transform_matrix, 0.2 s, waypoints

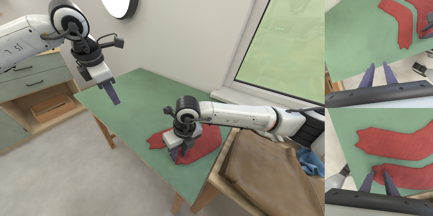R 390 -68 14, 1 0 -100, 46 -89 1, 36. L 524 189 212, 26 -2 -97, -78 -59 -20, 32. Base. Head 0 41. Camera 154 0 484, 75 0 -66, 0 -100 0
right matrix: 0.890 0.456 0.006 0.390 0.456 -0.890 -0.004 -0.068 0.003 0.006 -1.000 0.014; gripper: 0.036
left matrix: 0.563 -0.785 0.260 0.524 -0.810 -0.586 -0.017 0.189 0.166 -0.201 -0.965 0.212; gripper: 0.032
base: 0.000 0.000 0.000
head: 0.001 0.720

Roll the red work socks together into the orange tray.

right matrix: 0.890 0.456 -0.003 0.391 0.456 -0.890 -0.004 -0.071 -0.004 0.002 -1.000 0.011; gripper: 0.032
